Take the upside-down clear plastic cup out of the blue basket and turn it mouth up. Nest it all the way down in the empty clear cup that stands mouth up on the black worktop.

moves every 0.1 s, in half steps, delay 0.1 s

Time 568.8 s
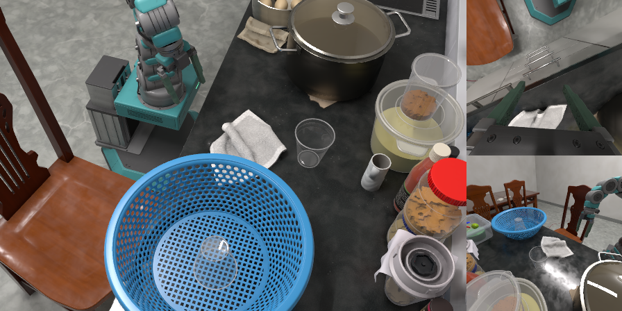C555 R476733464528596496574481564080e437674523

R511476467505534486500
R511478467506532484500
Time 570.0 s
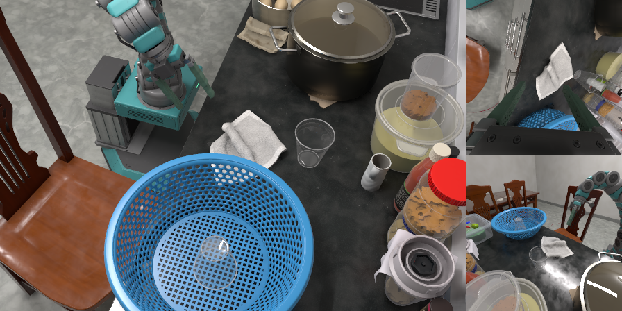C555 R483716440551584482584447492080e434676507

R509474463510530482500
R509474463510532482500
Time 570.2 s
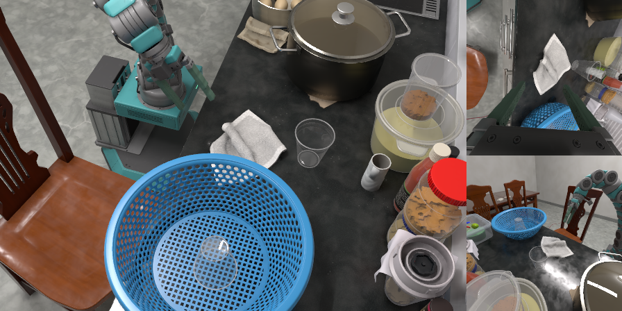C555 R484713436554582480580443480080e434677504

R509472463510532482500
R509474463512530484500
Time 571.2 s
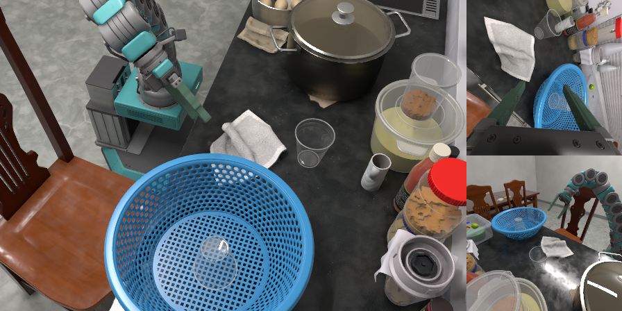C555 R487701413562569463531435431080e436682491

R504482460510530480500
R504486460510528480500
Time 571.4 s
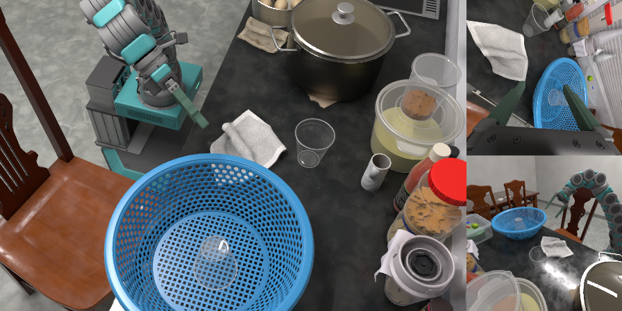C555 R488699409563566458517436425080e436683489

R504488460510528480500
R504490460510530480500
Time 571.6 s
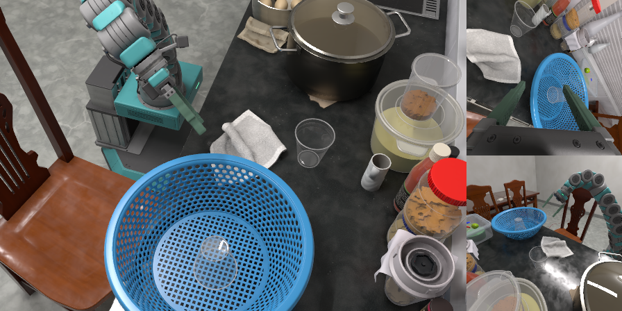C555 R488698404563563455504439421080e437685487

R505492459512530481500
R503496457512528481500
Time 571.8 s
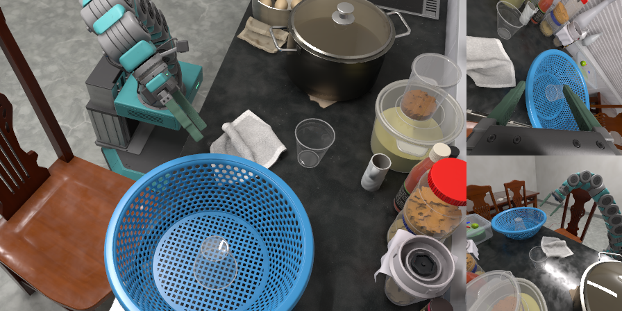C555 R488697399562560450490443419080e438686485

R505500453510528480500
R503498455509528478500
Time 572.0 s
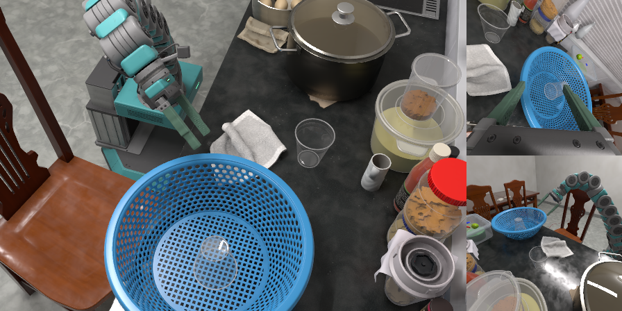C555 R489697394561559447478448417080e440687482

R503500455509528478500
R503506455510528480500
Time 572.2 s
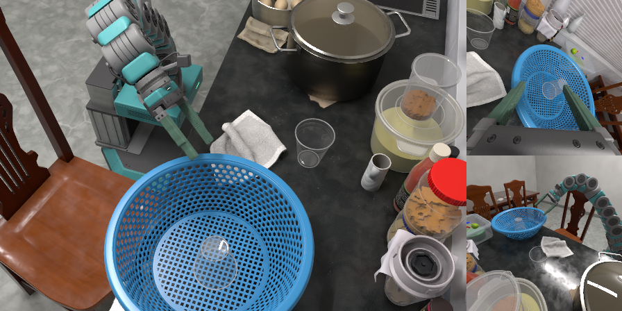C555 R489697389560556443465454418080e441688481

R503510452510528480500
R503514449509528478500
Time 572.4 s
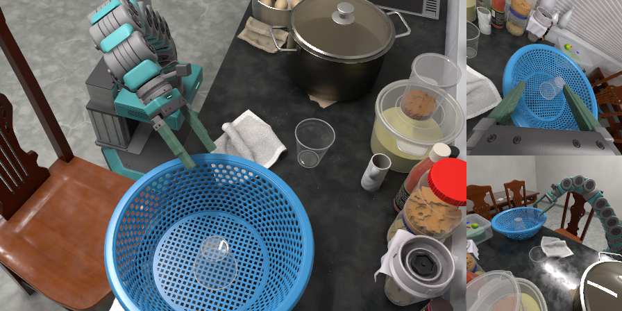C555 R490698383558554439453461421080e442690478

R503518449510528477500
R503520449512528478500
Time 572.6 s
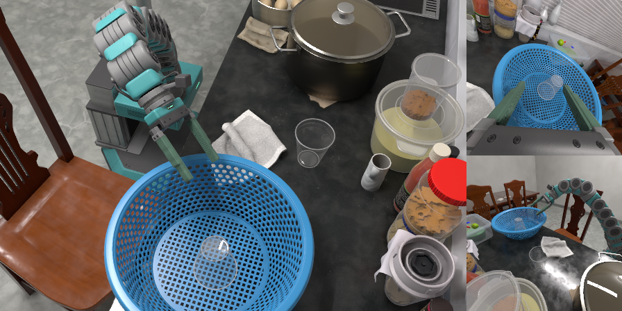C555 R490700377555552435441469425080e444692476

R502522448509528478500
R502522448509528478500
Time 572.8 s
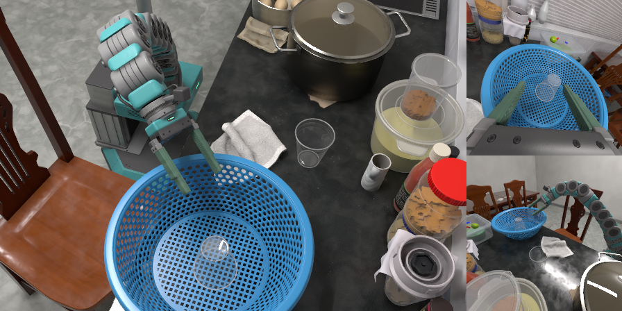C555 R490703371553551432431478431080e446694473

R502520453509526478500
R502518456507524480500
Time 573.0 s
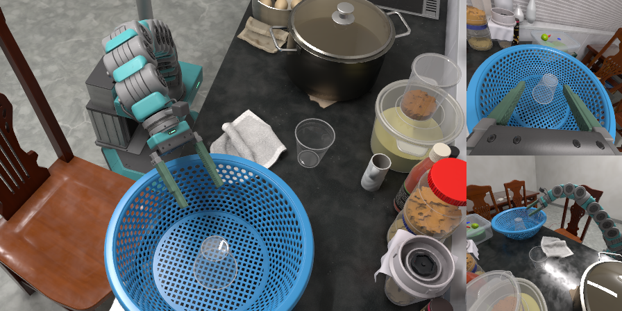C555 R490705365550549428423487438080e448697469

R498516463506522481500
R499512475504516487500e504508487
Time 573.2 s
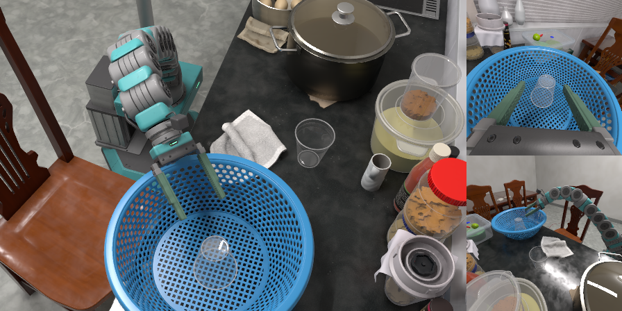C555 R490708360547548426417495445080e450699467

R498506487501508493500e500504492
R496502496501504496500e500504494
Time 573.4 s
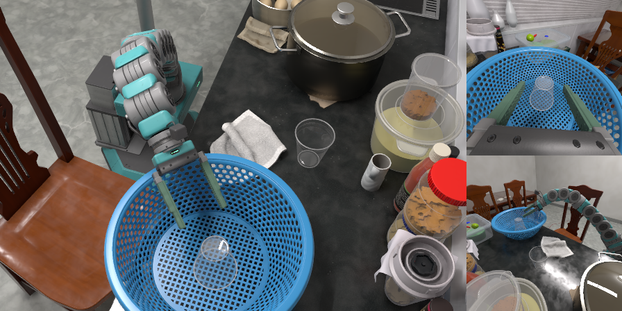C555 R490709357545547424414499449080e450700466

R501498501e501500499
hold
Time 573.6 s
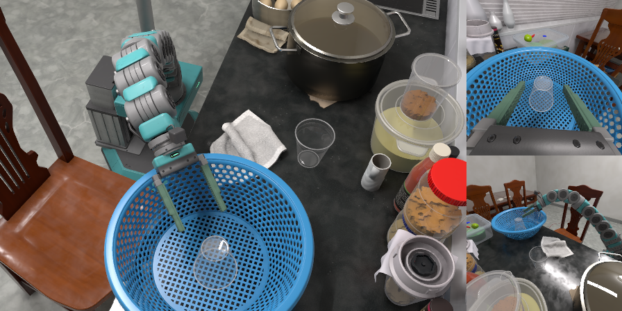C555 R490709357545547424414500450080e450700466

hold
hold
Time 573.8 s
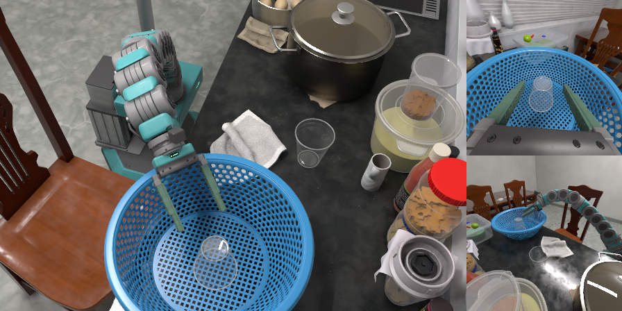C555 R490709357544547424413500450080e450700466

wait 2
R500496506
hold
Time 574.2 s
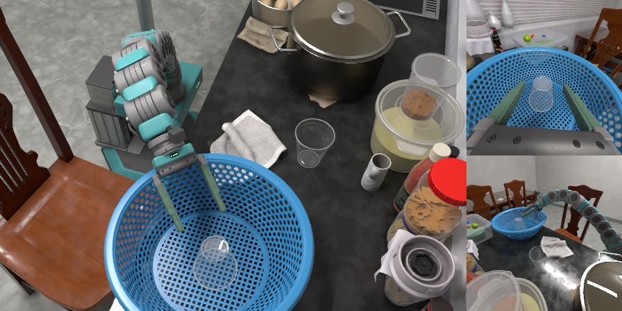C555 R490709357545547424414500450080e450699467

hold
hold
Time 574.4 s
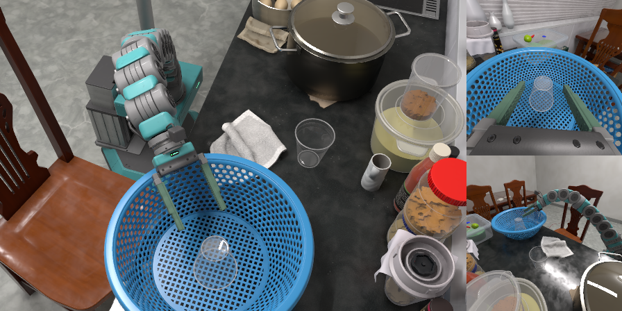C555 R490709357545547424414500450080e450699467

hold
R503506494
R508518485501500501500
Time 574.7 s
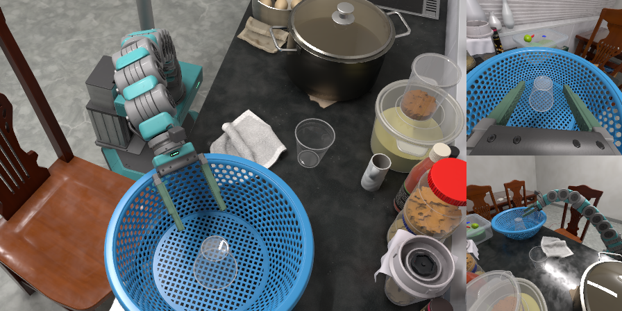C555 R491710357545547424414500450080e450700466

R517534475
R522544466501500501500
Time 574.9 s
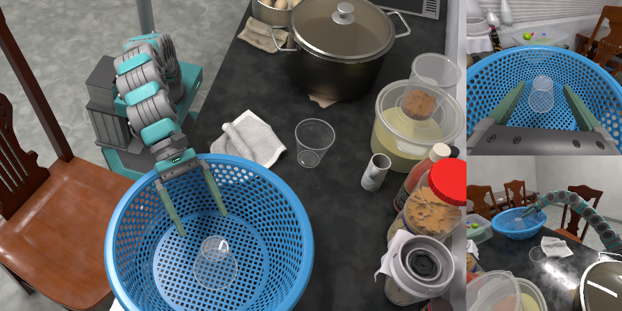C555 R492714354544548424414500450080e452703463

R522546466
R518546468499500501497
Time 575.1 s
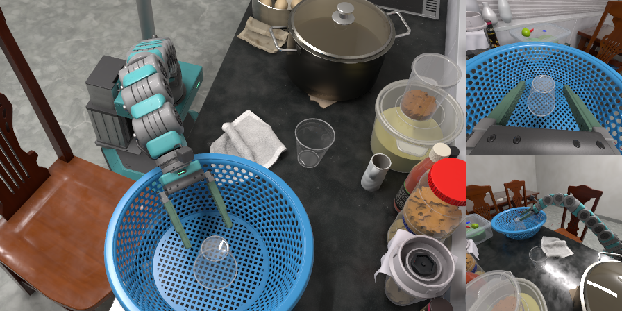C555 R495720349544549425414500450080e454707459

R516536477
R510530482500500500500
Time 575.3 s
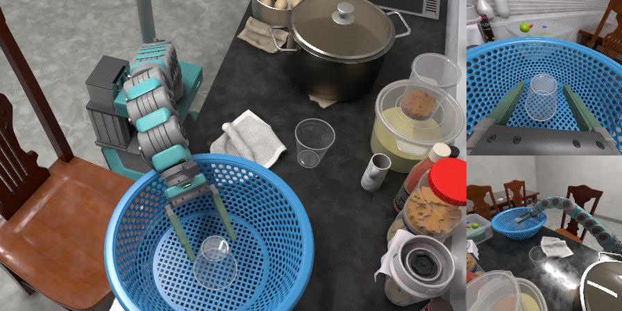C555 R497724346544549424414499450080e455710456

R506520487
R504512493500500500497
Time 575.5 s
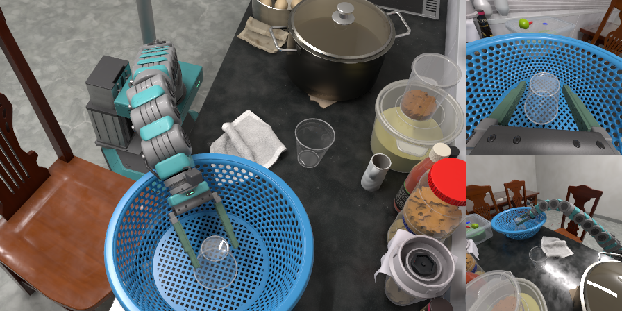C555 R498727345544549425414500450077e456712455

R501504499
R499500501499500499497
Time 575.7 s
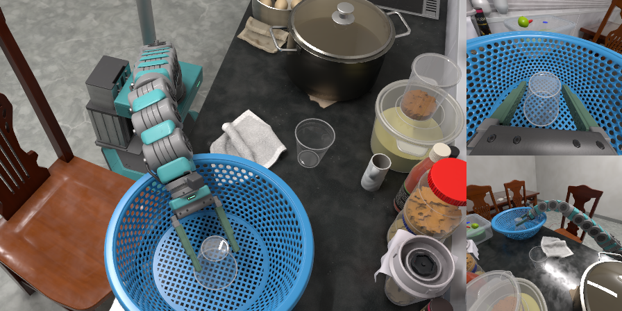C555 R498728344544549425414500450074e456713454

hold
R499496501500500500497
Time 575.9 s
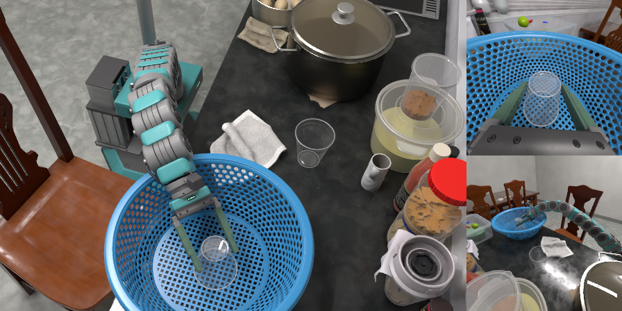C555 R498728344544548424414500450071e456712455

hold
R499496501500500500497
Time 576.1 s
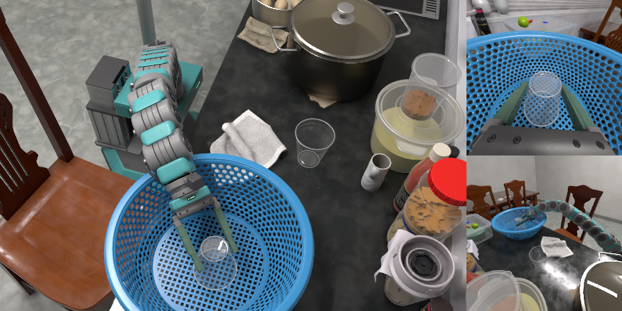C555 R498728344544549425414500449068e456713454

hold
hold
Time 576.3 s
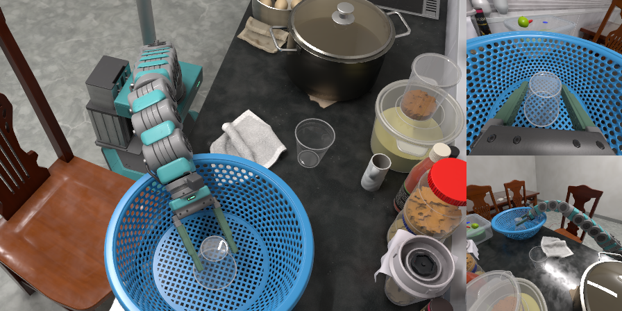C555 R498728344544549425414500449066e456713454

R499492507
R498482514500500500497
R497466527
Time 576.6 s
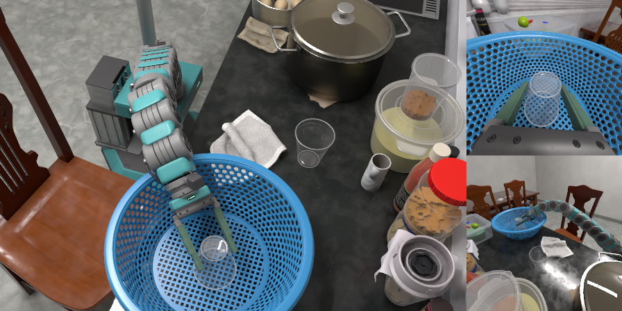C555 R498727345544549425414500449066e456712455

R499452540499498499500
R504436555497496500500
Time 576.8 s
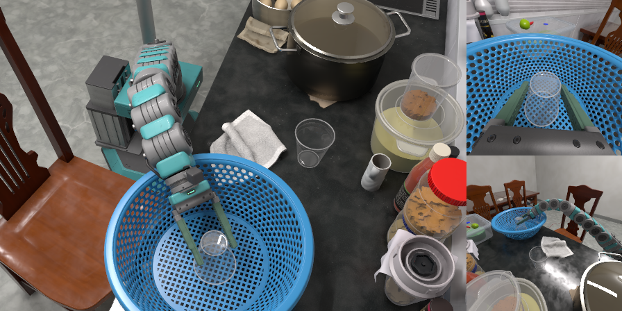C555 R498723348544549425414500449065e455707459

R509426565497494500500
R512426567500492500497
